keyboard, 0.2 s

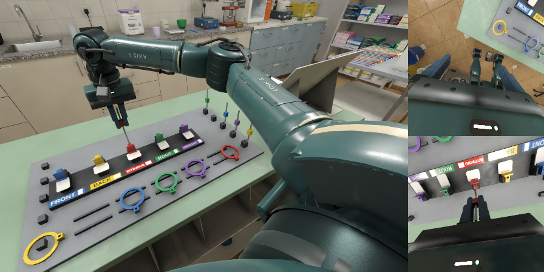R -245 313 434, 0 100 -1, -84 0 -54, 12. L -378 180 18, 0 100 0, 73 0 68, 110. Base. Head -43 40. Camera 465, 0 64 77, 100 0 0

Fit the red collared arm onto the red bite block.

R> f4 w1 x12
